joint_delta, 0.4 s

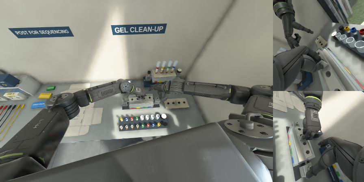R joints 41 73 -72 125 38 -43 40, 421 -232 981, 0 0 -100, 89 45 0, 81, tips 13 -11 103, 20 89 104, 5 90 105, -9 33 56, -18 33 50. L joints 62 10 -94 75 92 -38 -50, 450 -133 932, 9 -12 -99, 20 98 -10, 1, tips 13 -33 105, 19 -47 105, 5 -47 105, -9 -36 47, -18 -35 43. Torso joints 873. Base. Head -14 56. Camera 123 -19 1531, 54 -13 -83, -24 -97 0

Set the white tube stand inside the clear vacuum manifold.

Rt500500500i500500500r500500500l500500500 L492461514423543454461499t501487495i499507498m500507496r500500500l501500501
